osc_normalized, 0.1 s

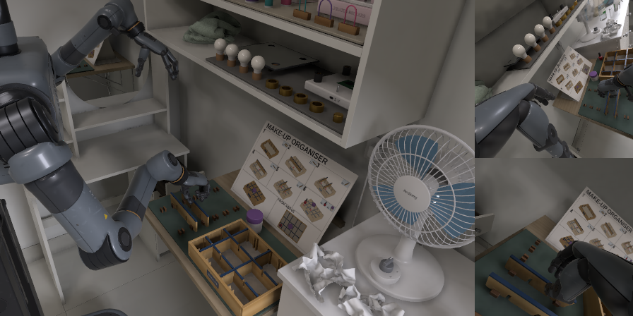R 488 56 859, 7 2 -100, 97 21 7, 19, tips 17 29 123, 25 65 124, 6 64 125, -13 41 67. L 430 302 1213, 0 0 -100, -92 39 0, 96, tips 17 13 122, 29 -106 123, 6 -107 125, -18 -107 121. Base. Camera 178 -911 1669, 36 76 -54, 92 -39 6

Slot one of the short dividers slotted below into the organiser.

[-0.001, 0.001, -0.039, 0.000, 0.000, 0.000, 0.76, 0.000, 0.011, 0.000, -0.001, -0.015, 0.000, 0.000, -0.012, -0.003, 0.000, 0.000, 0.000, 0.000, 0.000, 0.000, 0.000, 0.000, 0.000, -1.00, 0.000, 0.000, 0.000, 0.000, 0.000, 0.000, 0.000, 0.000, 0.000, 0.000, 0.000, 0.000, 0.000, 0.000, 0.000]
